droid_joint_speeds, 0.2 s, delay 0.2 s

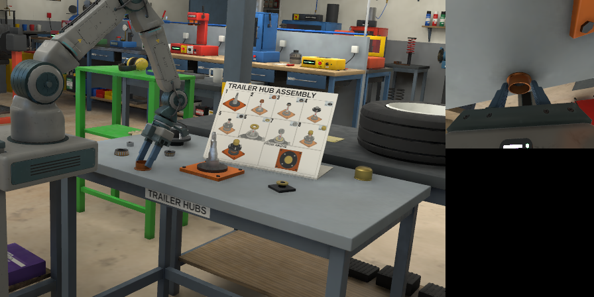R joints 10 43 -11 117 8 48 -10, 377 -111 844, -45 13 -88, -29 -96 0, 49. Torso joints 554. Base. Camera -862 -1286 1290, 80 56 -22, 59 -81 6

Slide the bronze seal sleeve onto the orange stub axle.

[0.01, -0.17, -0.03, 0.02, 0.00, 0.15, 0.04, 0.66, 0.001, 0.000, 0.000, 0.00]
